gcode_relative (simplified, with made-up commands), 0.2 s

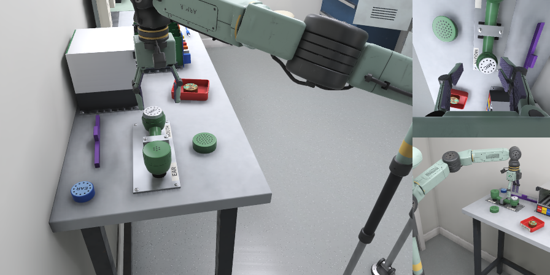R 717 -416 111, 1 0 -100, 98 -21 1, 74. Base. Camera 925 256 514, -36 -72 -60, -90 44 0

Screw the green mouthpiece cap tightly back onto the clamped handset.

G91 G1 X-25.2 Y28.4 Z-1.4 A0.0 B-0.1 C-0.4 S74.4
